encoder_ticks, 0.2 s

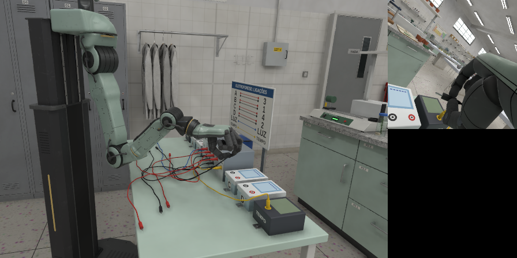R joints 20 8 125 13 -63 -11, 657 -141 204, 56 -8 -83, 82 -11 56, 0, tips 22 43 128, 26 66 131, 8 54 76, -14 52 67. Torso joints 605. Base. Camera 680 -1023 528, -18 95 -25, 98 20 3
2279,2136,3471,2198,1336,1926,0,22,43,128,26,66,131,8,54,76,-14,52,67,605,0,0,2048

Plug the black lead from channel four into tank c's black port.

2308,2137,3449,2354,1343,1738,0,26,59,120,28,51,122,8,54,76,-14,52,67,605,0,0,2048
